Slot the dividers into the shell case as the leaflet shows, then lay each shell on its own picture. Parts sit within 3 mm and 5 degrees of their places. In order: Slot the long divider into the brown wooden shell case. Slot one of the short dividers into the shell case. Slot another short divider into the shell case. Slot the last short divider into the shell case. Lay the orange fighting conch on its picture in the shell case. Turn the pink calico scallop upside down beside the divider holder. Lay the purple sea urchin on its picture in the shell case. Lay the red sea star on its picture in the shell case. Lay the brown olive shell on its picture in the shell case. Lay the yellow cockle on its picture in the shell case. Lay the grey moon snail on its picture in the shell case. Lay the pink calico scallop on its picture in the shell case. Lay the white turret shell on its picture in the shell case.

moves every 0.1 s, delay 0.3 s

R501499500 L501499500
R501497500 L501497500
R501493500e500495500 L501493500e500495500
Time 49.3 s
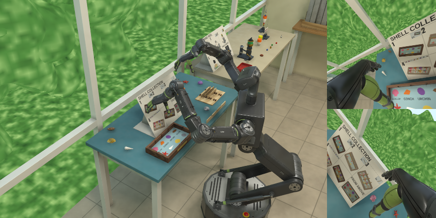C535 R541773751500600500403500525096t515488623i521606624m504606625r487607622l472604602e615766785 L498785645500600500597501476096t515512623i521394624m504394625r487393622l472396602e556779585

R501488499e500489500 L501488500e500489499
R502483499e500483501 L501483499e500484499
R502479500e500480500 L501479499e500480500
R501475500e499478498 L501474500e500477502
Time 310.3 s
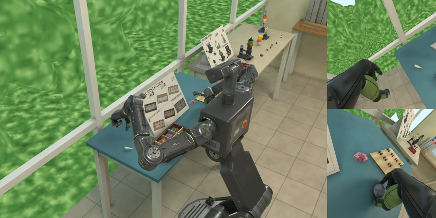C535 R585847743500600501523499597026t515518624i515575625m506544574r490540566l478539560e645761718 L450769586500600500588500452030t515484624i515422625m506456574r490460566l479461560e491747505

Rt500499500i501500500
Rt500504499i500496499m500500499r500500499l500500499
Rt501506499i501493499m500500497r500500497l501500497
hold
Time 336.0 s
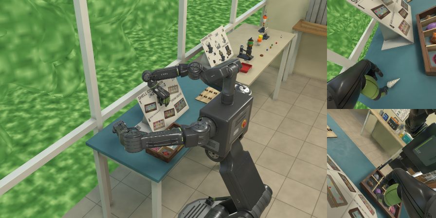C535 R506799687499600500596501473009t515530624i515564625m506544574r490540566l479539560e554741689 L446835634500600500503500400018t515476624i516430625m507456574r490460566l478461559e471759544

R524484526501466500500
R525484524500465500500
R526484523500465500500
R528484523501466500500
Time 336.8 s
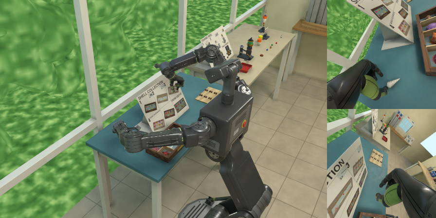C535 R527785710499600500570500571009t515530624i515564625m506544574r490540566l479539560e579720702 L446835634500600500503501400018t515476624i516430625m507456574r490460566l478461559e471759544

R532486520500466500500
R533486520500466500500
R534486519500466500500
R534487518500466500500
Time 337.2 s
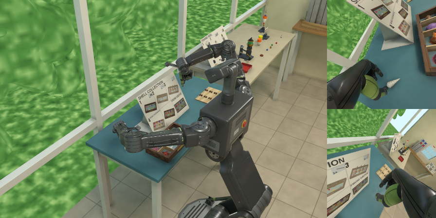C535 R540779719500600500525500597009t515530624i515564625m506544574r490540566l479539560e603716710 L446835634500600500503501400018t515476624i516430625m507456574r490460566l478461559e471759544

R533487518500466500500
R532486518500466500500
R528488516500470500500
R522491512500477500500
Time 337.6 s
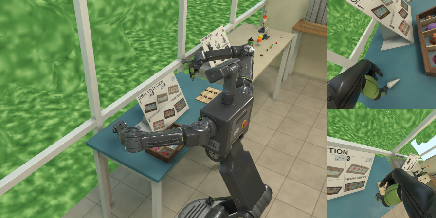C535 R554773727500600500474500596009t515530624i515564625m506544574r490540566l479539560e634725715 L446834634499600500503500400018t515476624i516430625m507456574r490460566l478461559e471759544

R515493508501485500500
R509495504501491500500
R504497501500496500500
hold
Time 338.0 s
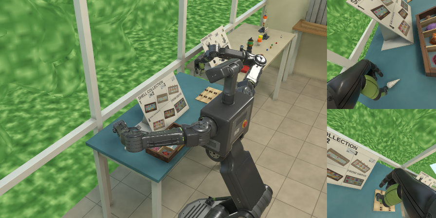C535 R565769734500600500438500578009t515530624i515564625m506544574r490540566l479539560e653741713 L447834634499600500503500400018t515476624i516430625m507456574r490460566l478461559e471759544

hold
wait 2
R501499498
R500500497
hold
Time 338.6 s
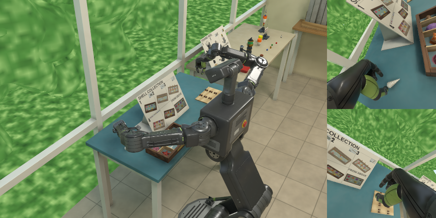C535 R567768735500600500434500575009t515530624i515564625m506544574r490540566l479539560e656744712 L446834634499600500503500400018t515476624i516430625m507456574r490460566l478461559e471759545

hold
hold
L500508499
L500518499
L500524499
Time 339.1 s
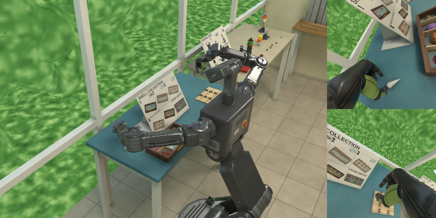C535 R567769734500600500434500575009t515530624i515564625m506544574r490540566l479539560e656744712 L446834634499600500503500400018t515476624i516430625m507456574r490460566l478461559e471759545

L500524499
L500517499
L501509499
L501503499
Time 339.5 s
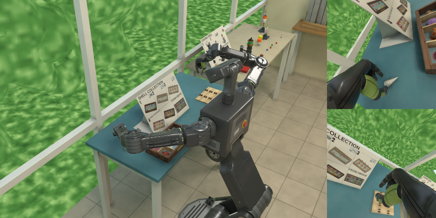C535 R567769734500600500434500575009t515530624i515564625m506544574r490540566l479539560e656744712 L446841634500600500503500400018t515476624i516430625m507456574r490460566l478461559e471763546

hold
hold
Lt500496500i500503500
L501499498
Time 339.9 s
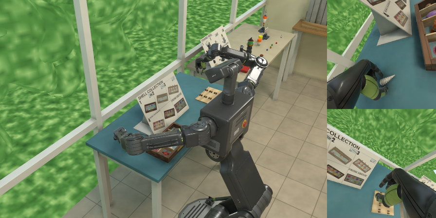C535 R567769734500600500434500575009t515530624i515564625m506544574r490540566l479539560e656744712 L446847634499600500503500400018t515476624i516430625m507456574r490460566l478461559e471766547

hold
Lt500497500i500503500
Lt500497500
Li500503500
Lt500497500i500503500
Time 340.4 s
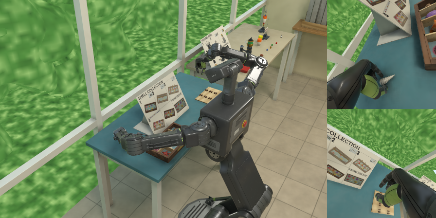C535 R567769734500600500434500575009t515530624i515564625m506544574r490540566l479539560e656744712 L446847633499600500503500400012t515472624i516433625m507456574r490460566l478461559e471766547

Lt500497500
Li500503500
Lt500497500i500503500
Lt500501500i500503500
Lt500498499i500502499m500500499
Lt500497499i500502499m500500497r500499498l500500498
Lt500494499i500503499r500500497l501500497
Lt500495499m500500497
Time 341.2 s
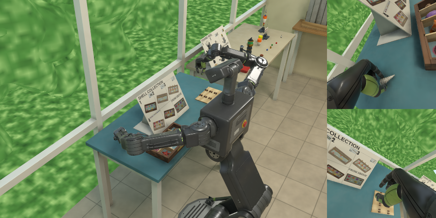C535 R567769734500600500434500575009t515530624i515564625m506544574r490540566l479539560e656744712 L446847633499600500503500400006t516468624i516438625m507456574r490460566l478461559e471766547

Lm500500497r500500497l501499498
L501497499m500500497r500499498
L501489498r500499498l500499499
L500479498i501504499m500500498l500500499
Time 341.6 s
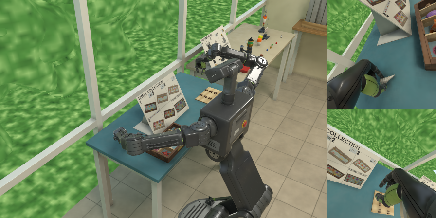C535 R567769734500600500434500575009t515530624i515564625m506544574r490540566l479539560e656744712 L446847633499600500503500400005t515467624i515438625m507456572r490460563l479461557e471766547

L501467499l500500499e500482493
L505458501500498500500r500499499e500475492
L514454504500492500500i500505499e501470493
R501498499 L524455507500486500500t500496499m500500499r500499499l500500499e503464493
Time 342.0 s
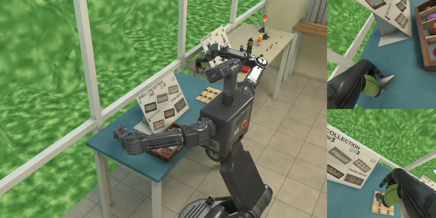C535 R567769734500600500434500575009t515530624i515564625m506544574r490540566l479539560e656744712 L446842633499600500503500400005t515467624i515438625m507456569r490459561l479460555e471764545

L531459508500483500500t500495499i500506499r500500499e503471496
L535466508499481499500t500494498i501506498m500500498r500500498l500499499e502487496
L539472507500479499500t501493498i501507498l500499499e501492501
L547482504500478499500m500499498r500499498l500499499e499494507
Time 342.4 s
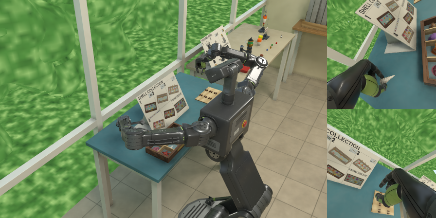C535 R567768734500600500434500575009t515530624i515564625m506544574r490540566l479539560e656744712 L452823635499600501514501401005t515467624i515438625m507456568r490458560l479460554e472751542

L553490501500478500500e498495517
L556503497500478500500
L557515494500479500500
L556522492500482500500
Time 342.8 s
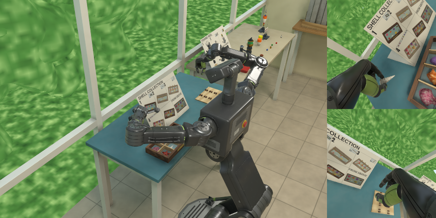C535 R567769734500600500434500575009t515530624i515564625m506544574r490540566l479539560e656744712 L470812638499600500543501410004t515467624i515439625m507456566r490458558l478459553e473746542

L553528490500484499500
L550530489500485499500e501526554
Re500499500 L545529490500487500500e506529555
L534526492500490500500e509530543
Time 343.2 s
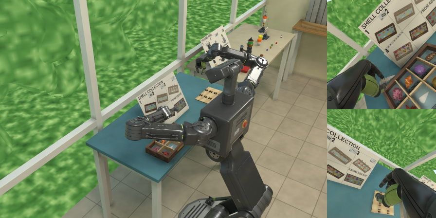C535 R567768734500600500434500575009t515530624i515564625m506544574r490540566l479539560e656744712 L495817636499600501568501427005t515467624i515439625m507455565r490457558l478459553e471749556

L521522494500494500500e509526527
L509515497500497500500e505515513
L503508498
L501503498
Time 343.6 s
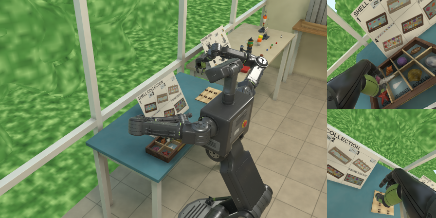C535 R567769735500600500434500575009t515530624i515564625m506544574r490540566l479539560e656744712 L514830633499600501581501441005t515467624i515439625m507455565r490457558l478459553e473762577

hold
hold
L500503499500499500500
L500508499500498500500
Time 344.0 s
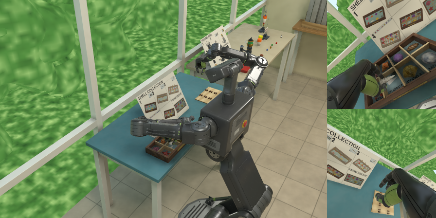C535 R567768734500600500434500575009t515530624i515564625m506544574r490540566l479539560e656744712 L517835632499600501582501443005t515467624i515439625m507455565r490457558l478459553e474766581

L500512499500498500500
L500514499
L501513499
L501511498
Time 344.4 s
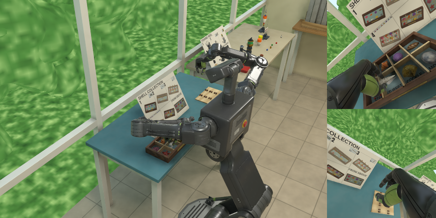C535 R567769734500600500434500575009t515530624i515564625m506544574r490540566l479539560e656744712 L516837632499600501583501445005t515467624i515439625m507455565r490457558l478459553e474768581

L500507499
L500505499e501501502
L500503499e501499503
L500502499
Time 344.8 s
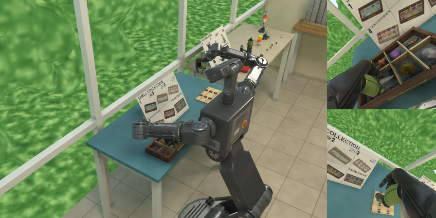C535 R567769734500600500434500575009t515530624i515564625m506544574r490540566l479539560e656744712 L517843632499600500584501445005t515467624i515439625m507455565r490457558l478459553e475772581

hold
hold
L500500499t501495499i501505499
L500499499t500498500i500502500
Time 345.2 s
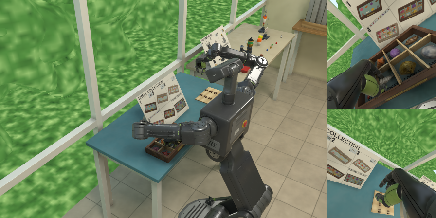C535 R567769734500600500434500575009t515530624i515564625m506544574r490540566l479539560e656744712 L517844632499600501584501445005t515467624i515439625m507455565r490457558l478459553e475772582

Lt500501500i500499500
L500499498t500503500i500497500
L500498498t500503500i500496500
L500495499
L500489499t500503500
L500483499
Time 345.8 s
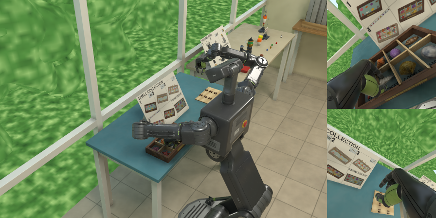C535 R567769734500600500434500575009t515530624i515564625m506544574r490540566l479539560e656744712 L517844632499600501584501445007t515469624i516438625m507455565r490457558l478459553e475772582

L497472503m500501503r500500502l500500502
L492463510500499500500t500501500i500499500m500501504r500500504l500500503e497474500
L483463523500497500500r500502506l501502505e498468503
L478467534500494500500m500502504r500501504l500501503
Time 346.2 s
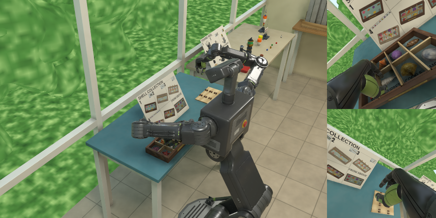C535 R567768734500600500434500575009t515530624i515564625m506544574r490540566l479539560e656744712 L516840632499600501584501445011t515471624i515435625m507455565r490457558l478459553e475770581

L481471540500487500500t500501500m499502504
Re500501500 L491478539500479499500r500500502l500500502e514491536
Re500501500 L511492524500472500500m500500502e522493547
Re499500500 L529505506500468500500e528497552
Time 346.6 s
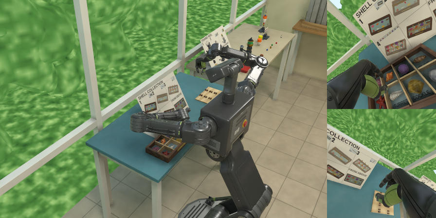C535 R567768734500600500434500575009t515530624i515564625m506544574r490540566l479539560e656744712 L510825642499600501586501450012t515472624i515434626m507457569r490459563l478460557e474758583

L538514494500468501500m500499501r500501501e532501548
L539519490500469501500m500499501l501501501e530514540
L531520490500475501500e524528527
L521519493500484500500m500499501e515534513
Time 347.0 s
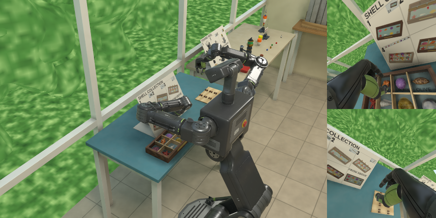C535 R567769735500600500434500575009t515530624i515564625m506544574r490540566l479539560e656744712 L514821653501600500599499487012t515473624i516433626m507458572r490459565l478460559e483756601

L510515496501492499500e509526505
L503510498500497500500e504512502
L501504498500499500500
L501500499m500500501
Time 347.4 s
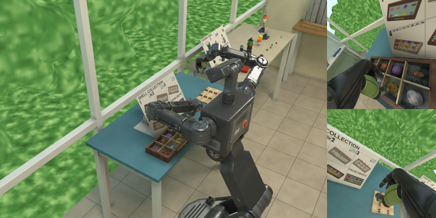C535 R567768734499600500434500575009t515530624i515564625m506544574r490540566l479539560e656744712 L527829650500600500597500524012t515473624i516433626m507457573r490460566l479461560e493765613

hold
hold
Lt500507501i499494500
L500501499500502500500t500510501i499491500
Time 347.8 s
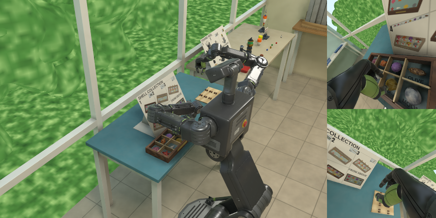C535 R567768734500600500434500575009t515530624i515564625m506544574r490540566l479539560e656744712 L528832650500600500596500527013t515473624i516433626m507457574r490460566l479461560e494769614

L501503499500503500500t500509500e500506499
L501504499500503500500i500495500e501509499
L501505499500503500500e501508499
L501505499501504500500e501507499
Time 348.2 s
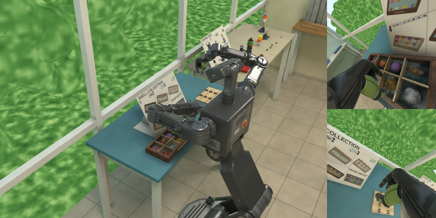C535 R567769734500600500434500575009t515530624i515564625m506544574r490540566l479539560e656744712 L528833650500600500597500525023t515480625i515427626m507457575r490460566l479461560e494769614

L501504499501504500500e500507498
L501504499500503500500e501507499
L501504499500503500500e501506499
L501504499e500504499
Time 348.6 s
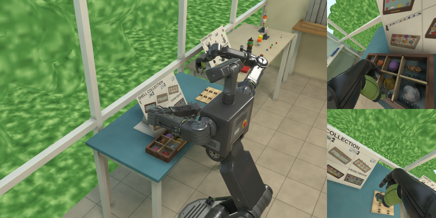C535 R567769734500600500434500575009t515530624i515564625m506544574r490540566l479539560e656744712 L529835650500600501598500520027t515483624i515424626m507457575r490460566l479461560e494772613

L500504499e501506499
L500505499
L500504498
L500504499
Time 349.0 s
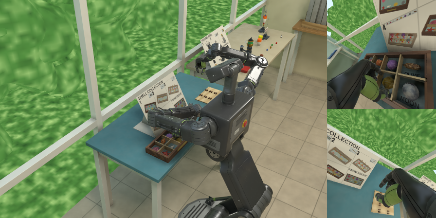C535 R567768734500600500434500575009t515530624i515564625m506544574r490540566l479539560e656744712 L529838650500600500599500516027t515483624i515424626m507457575r490460566l479461560e494775612

L500504499
L501504499e501507499
L500504498e501508498
L500504498e501507498
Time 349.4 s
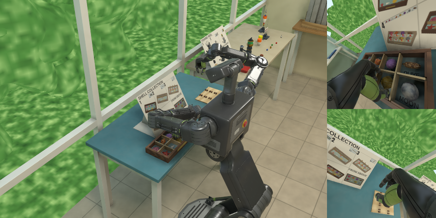C535 R567769734500600500434500575009t515530624i515564625m506544574r490540566l479539560e656744712 L529840651500600500599500517027t515483624i515424626m507457575r490460566l479461560e495777612

L500504499
L500505499
L501504499
L500504499e502506499
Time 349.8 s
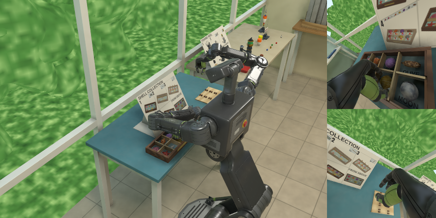C535 R567768734500600500434500575009t515530624i515564625m506544574r490540566l479539560e656744712 L529842650500600500599500517027t515483624i515424626m507457575r490460566l479461560e495780611

L500505499e501507498
L500499499e501498502
hold
hold
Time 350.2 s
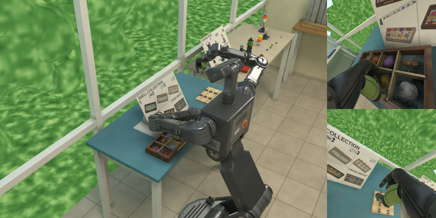C535 R567768734500600500434500575009t515530624i515564625m506544574r490540566l479539560e656744712 L529844650500600501599500517026t514482624i515425626m507457575r490460566l479461560e495781610

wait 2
Li501498500
L500499498500499500500t501497500i501503499m500500499l500500499
L499499498500496500500t501493499i501508499m500500497r500500498l500500498
L498499498500494500500t501493499r500500497l501500497e501498502
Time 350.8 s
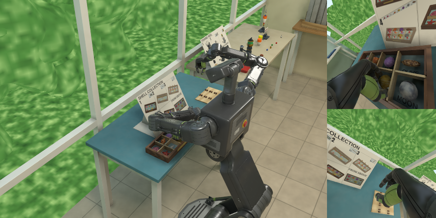C535 R567769734500600500434500575009t515530624i515564625m506544574r490540566l479539560e656744712 L529843650500600500599500517026t515482624i515425626m507457575r490460566l479461560e495781611

L499499498500494500500t500494499i500506499m500500497
L499499498500496500500t499504501i499495501m500500502r500500502l500500502
L500501498i499494501r500500502l500500502e501498502
L500502498t499506501i499493501e501498502
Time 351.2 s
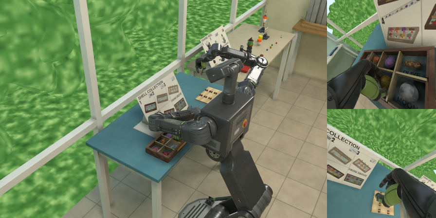C535 R567769734500600500434500575009t515530624i515564625m506544574r490540566l479539560e656744712 L528843650500600500598500522018t516477623i516431625m507457572r490460564l479461558e495781611

L500501499t500502500i500498500r500500501e502502501
L500501499
Lt501500500i500501500
Lt501500500
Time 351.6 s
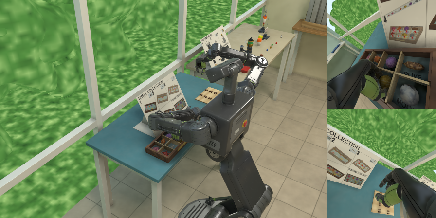C535 R567769734500600500434500575009t515530624i515564625m506544574r490540566l479539560e656744712 L528844650500600500597500525024t515480624i515426626m507457574r490460565l479461559e496780611

hold
hold
Lt501495500i500505500
hold
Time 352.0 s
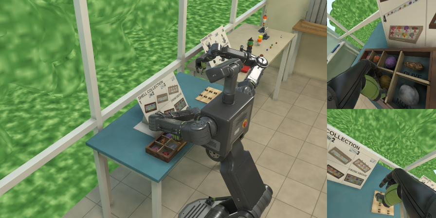C535 R567768734500600500434500575009t515530624i515564625m506544574r490540566l479539560e656744712 L528844650500600500597500525024t514480624i515426625m507457574r491460566l479461559e496781611

Lt500499500i500503500
Lt500497499i500504499r500500499
Lt500494499i501508498m500500497r500500497l500500498
Lt501493499
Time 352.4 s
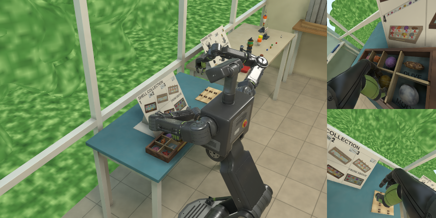C535 R567769734500600500434500575009t515530624i515564625m506544574r490540566l479539560e656744712 L528844650500600500597500525021t515478624i515428626m507457574r491460566l479461559e496781611

Lt501492499m500500497r500500497l501500497
Lm500500497r500500497
Lm500500497l501499497
Lm500500497r500500497
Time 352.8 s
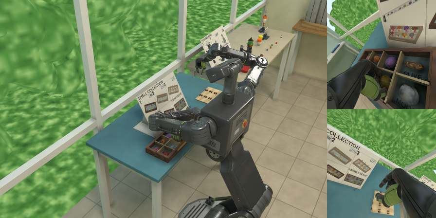C535 R567769734500600500434500575009t515530624i515564625m506544574r490540566l479539560e656744712 L528844650500600500597500525021t515479624i515429625m507457571r491460563l479461557e496781611

Li501507499m500500497l500500498
Lm500500497r499499498l500499498
hold
hold
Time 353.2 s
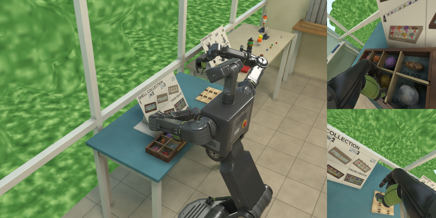C535 R567769734500600500434500575009t515530624i515564625m506544574r490540566l479539560e656744712 L528844650500600500597500525020t515478624i515429625m507457568r491460560l480460554e496781611

L500499498500503500500t500493499m500499499r500499499l500499499
L500498498500505500500e499502498
L500499499501506500500e499504497
L500500499501504500500r500499499
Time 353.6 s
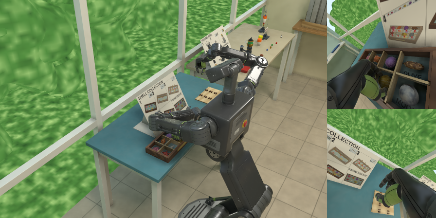C535 R567769734500600500434500575009t515530624i515564625m506544574r490540566l479539560e656744712 L528844650500600500597500525020t515478624i515429625m507457565r490459559l479459553e496781611

L500500499500502500500
hold
hold
Lt500494499i500505499
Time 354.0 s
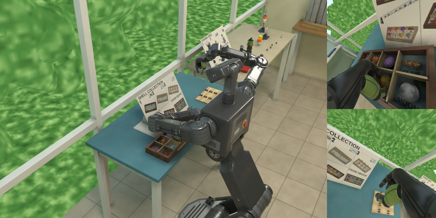C535 R567768734500600500434500575009t515530624i515564625m506544574r490540566l479539560e656744712 L528844650500600501598500518021t515478624i515429625m507456565r490458557l479459552e495782610

L500499499t500498500i500502500
L500498499t500501500i500499500
Lt500503500i500497500
L500497498t500504500i500496500
L500495498
L500491499e500493503
